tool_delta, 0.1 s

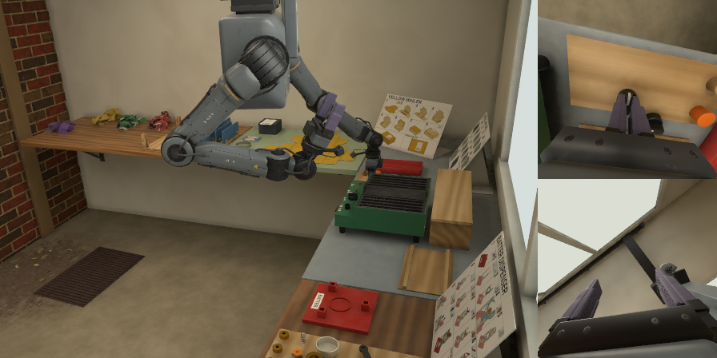R 169 335 1363, 45 -89 -2, -9 -7 99, 94. L 433 901 2117, 0 100 0, 34 0 94, 11. Base. Camera 932, -2 38 93, 100 5 0

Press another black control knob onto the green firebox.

L500500500500500500489 B500500500
